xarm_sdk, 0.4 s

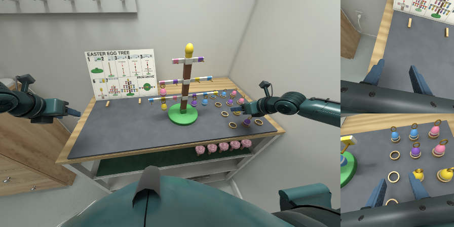R 490 -415 956, 70 14 -70, 19 -98 -1, 50. L 479 339 1026, 57 0 -82, -1 -100 0, 56. Base. Camera 110 -12 1340, 71 -10 -70, -14 -99 0
right.set_servo_cartesian([490.4, -415.3, 955.7, -179.6, -45.8, 10.9])
right.set_gripper_position(385)
left.set_servo_cartesian([478.5, 338.7, 1026.2, -179.9, -34.5, -0.5])
left.set_gripper_position(433)
base.move(0.0, 0.0, 0.0)

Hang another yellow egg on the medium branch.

right.set_servo_cartesian([487.1, -510.2, 941.8, -179.6, -47.8, 10.2])
